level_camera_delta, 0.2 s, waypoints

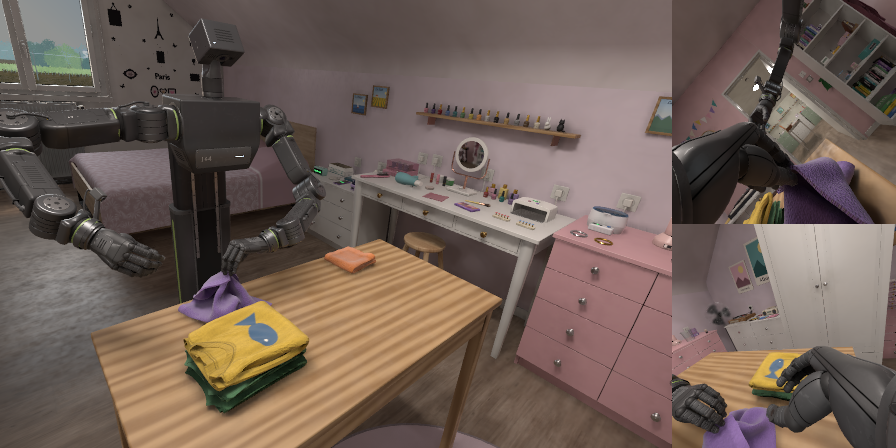R -361 385 687, 62 56 55, 66 -1 -75, 24, tips 13 21 104, 17 57 105, 4 58 105, -11 58 102, -23 59 92. L -245 482 816, -44 77 -46, 65 63 43, 0, tips 12 -32 106, 16 -45 106, 3 -45 108, -10 -38 102, -23 -40 92. Base. Camera 1387, 3 37 93, 100 -8 0

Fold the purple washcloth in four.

R500500500500500500501t500500500i500500500r500501500l500500500 L498512499494505511499t503476491i500513495m501510495r500500500l500499500 B500500500
